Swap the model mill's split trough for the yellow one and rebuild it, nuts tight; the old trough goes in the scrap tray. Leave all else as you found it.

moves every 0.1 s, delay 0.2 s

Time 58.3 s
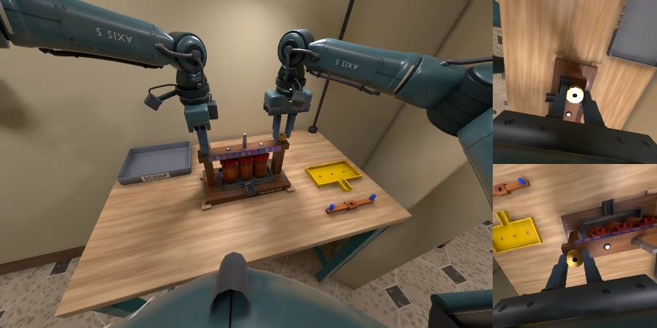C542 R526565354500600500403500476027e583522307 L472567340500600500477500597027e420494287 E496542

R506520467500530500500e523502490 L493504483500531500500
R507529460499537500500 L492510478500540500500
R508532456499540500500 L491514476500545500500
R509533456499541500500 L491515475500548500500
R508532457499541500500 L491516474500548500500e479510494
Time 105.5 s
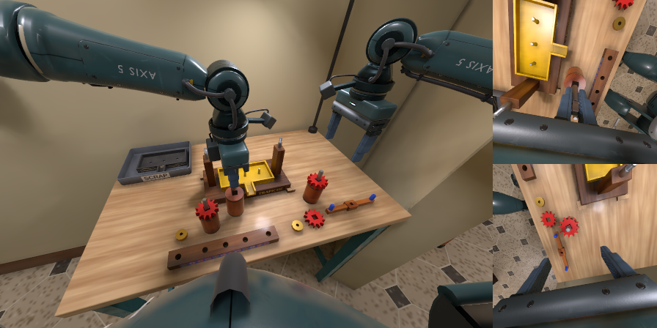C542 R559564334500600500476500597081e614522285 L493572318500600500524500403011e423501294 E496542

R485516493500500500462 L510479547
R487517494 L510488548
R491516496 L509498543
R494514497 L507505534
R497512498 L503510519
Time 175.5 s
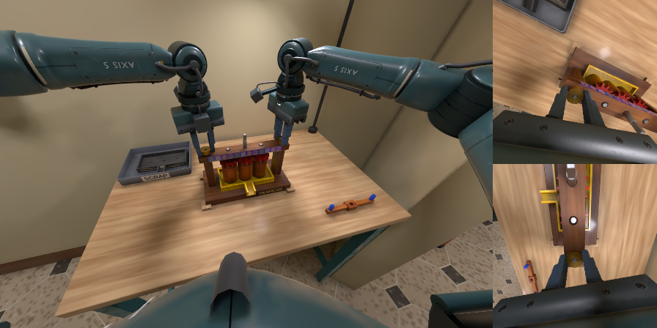C542 R525571354499600501477499597027e584524307 L472572340500600500597500523027e411512295 E496542

R500500500499556500500 L500500501500556500500
R500500500499554500500e498493499 L500500501500554500500
R500500500499548500500 L500500501500548500500
R500500500499543500500 L500500501500543500500e500503501
R500500500499541500500 L500500500500541500500
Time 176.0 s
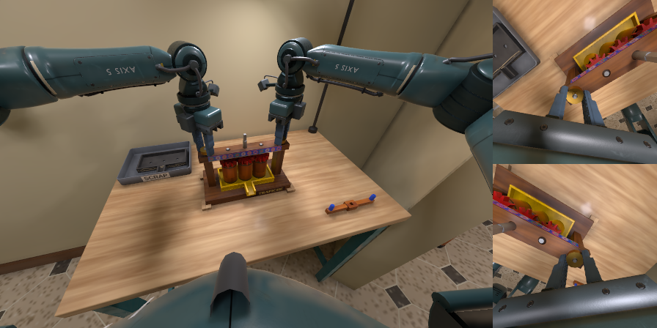C542 R525571354500600501569499572027e584521307 L472572340500600500572500430027e410517297 E496542

R500500500499540500500 L500500500500540500500
R500500500499540500500 L500500500500540500500
R500500500500540500500 L500500500500540500500
R500500500500540500500 L500500500500540500500
R500500500500540500500 L500500500500540500500
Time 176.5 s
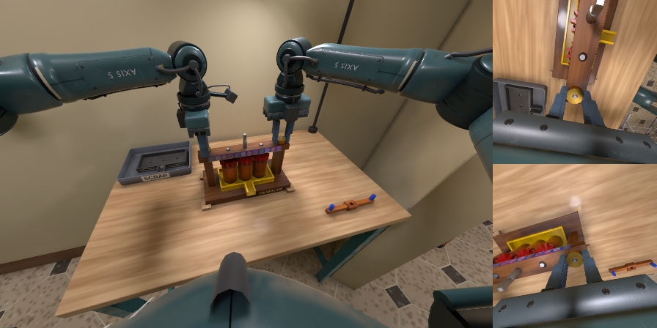C542 R525571354500600501600500504027e583519306 L472572340500600500504500400027e410520297 E496542

R500500500500541500500 L500500500500541500500
R500500500499541500500e498493498 L500500500500541500500e500501500
R500500500499541500500 L500500500500541500500
R500500500500537499500 L500500500500537500500
R501500501500523499500 L500500500500523500500
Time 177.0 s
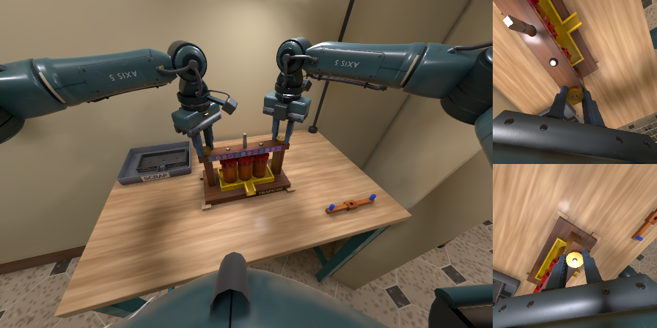C542 R525570354500600500577500437028e583516306 L472571340500600500436500423027e409522298 E496542

hold
R500500500500503500500
hold
hold
R500500500500501500513 L500500500499502500513
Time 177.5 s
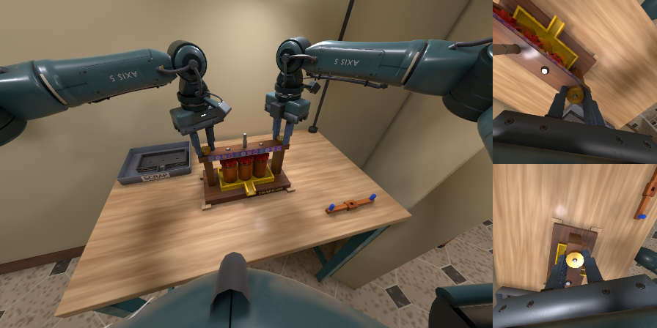C542 R525570354501600500564500423029e582516306 L472571340500600500423500436029e409522298 E496542

hold
hold
hold
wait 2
R500492500 L500493500
R501484499500499500504 L500486498501499500500
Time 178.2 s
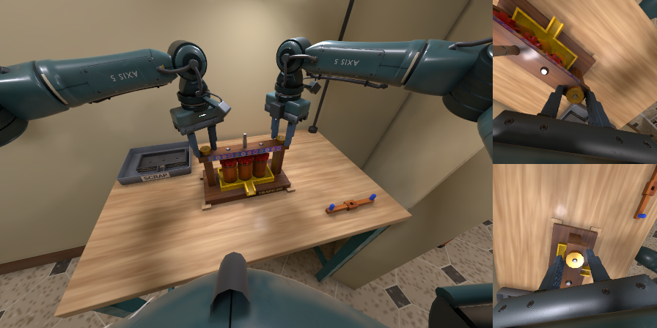C542 R525570354501600500563500423042e582516306 L472571340500600499422500437042e410522298 E496542

R507483496500492500500 L498482493501493500500
R514486492500483500500 L494483486500486500500
R522493487500471500500 L491485478500477500500
R529500483500462500500 L489487471500470500500
R533508480500457500500 L487488466499465500500
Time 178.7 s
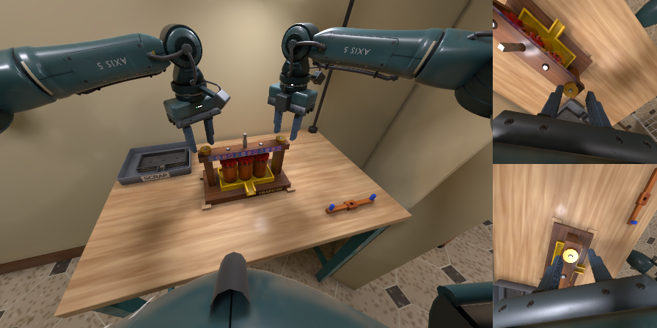C542 R530563352500600500576500435046e588514302 L470564336500600500432500427042e406518294 E496542

R533513480500454500500 L486490464499463500500e478487480
R533517480499452500500 L485491465500464500500
R532519480499452500500e531513479 L486491468500466500500
R532521481500452500500 L489493473499471500500
R532522481500452500500 L492495479499477500500
